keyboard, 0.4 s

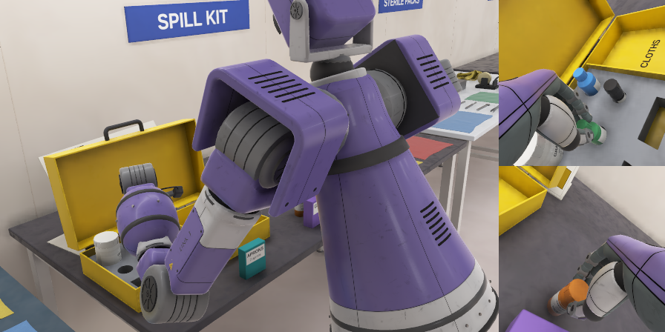R 132 564 1311, 0 100 1, -73 0 68, 27, tips 15 22 125, 24 65 126, 6 63 126, -10 43 56. L -262 555 1021, -2 100 1, 25 2 -97, 9, tips 15 -33 124, 24 -56 125, 6 -58 125, -10 -43 56. Base. Camera 649, -1 35 94, 100 4 0

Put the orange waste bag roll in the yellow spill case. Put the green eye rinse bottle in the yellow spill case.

R> x15 L> f8 x9
